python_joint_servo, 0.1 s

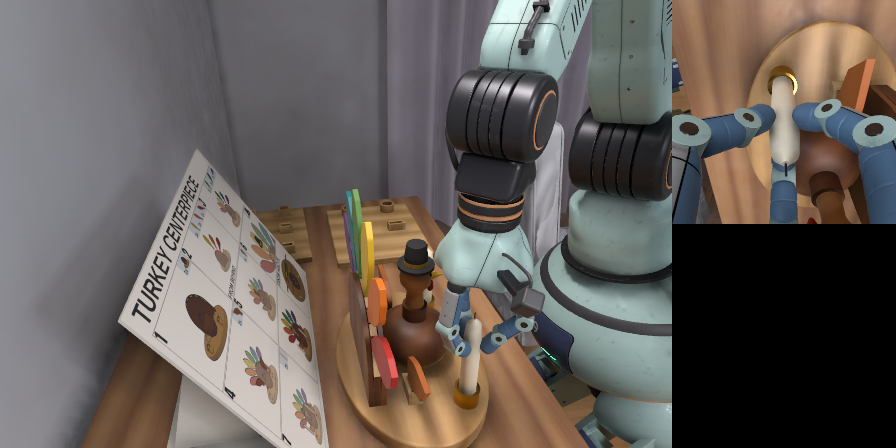R joints -36 -1 132 -9 39 72, 252 192 121, 2 2 -100, 87 -49 1, 14, tips 0 -15 145, 14 7 146, -13 7 145. Torso joints 202. Base. Camera 427 559 481, -7 -88 -47, -99 11 -6
arm.servo_j([-0.630, -0.016, 2.308, -0.162, 0.677, 1.261])
arm.gripper.move(0.014)
arm.move_thumb(0.000, -0.015, 0.145)
arm.move_index(0.014, 0.007, 0.146)
arm.move_middle(-0.013, 0.007, 0.145)
torso.move(0.202)
base.move(0.000, 0.000, 0.000)

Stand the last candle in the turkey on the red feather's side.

arm.servo_j([-0.628, -0.005, 2.313, -0.166, 0.661, 1.264])
arm.gripper.move(0.000)
arm.move_thumb(0.000, -0.004, 0.140)
arm.move_index(0.000, -0.001, 0.138)
arm.move_middle(0.000, 0.000, 0.138)
